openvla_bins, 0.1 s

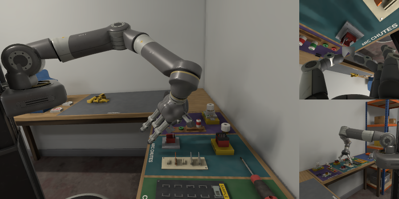R 77 114 693, -11 66 74, -87 29 -39, 27, tips 0 -28 158, 30 100 174, 0 22 160, -30 106 171. Base. Camera 414, -8 -95 -30

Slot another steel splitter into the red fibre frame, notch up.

130 126 133 132 139 137 20 128 128 128 128 128 128 128 128 128 128 128 128 128 128 128
